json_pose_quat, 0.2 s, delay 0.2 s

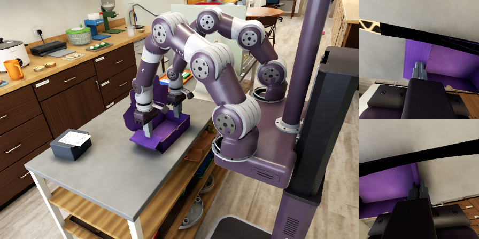R 457 -112 57, -1 -2 -100, 0 -100 2, 8. L 458 118 84, 0 2 -100, 0 -100 -2, 0. Base. Camera -114 739 673, 47 -71 -53, -85 -53 -5
{"right": {"position": [0.457, -0.112, 0.057], "rotation": [0.011, 1.000, 0.000, -0.003], "gripper": 0.008}, "left": {"position": [0.458, 0.118, 0.084], "rotation": [0.012, -1.000, 0.001, 0.001], "gripper": 0.000}, "base": [0.000, 0.000, 0.000]}

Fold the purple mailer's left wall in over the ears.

{"right": {"position": [0.456, -0.112, 0.056], "rotation": [0.012, 1.000, 0.000, -0.003], "gripper": 0.000}, "left": {"position": [0.458, 0.119, 0.069], "rotation": [0.013, -1.000, 0.002, 0.000]}}
